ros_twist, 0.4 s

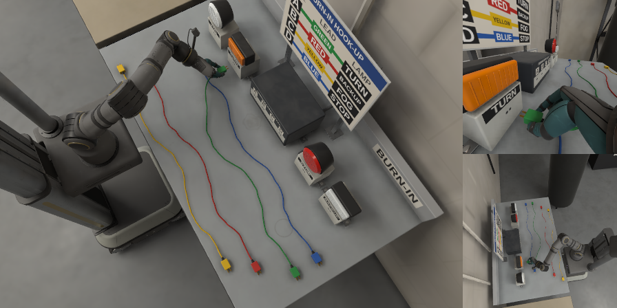R 575 24 49, 67 0 -74, 0 -100 0, 9, tips 12 25 104, 13 55 105, 6 37 52. Base. Camera 262 -629 1255, 15 28 -95, 87 -49 0

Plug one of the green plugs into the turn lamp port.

twist: {linear: {x: 0.000, y: 0.000, z: 0.000}, angular: {x: 0.00, y: 0.00, z: 0.00}}
gripper: {position: 0.000}
thumb: {thumb_x: 0.000, thumb_y: -0.004, thumb_z: 0.001}
index: {index_x: 0.000, index_y: 0.005, index_z: 0.001}
middle: {middle_x: 0.000, middle_y: 0.000, middle_z: 0.000}
cmd_vel: {linear: {x: 0.000, y: 0.000}, angular: {z: 0.000}}
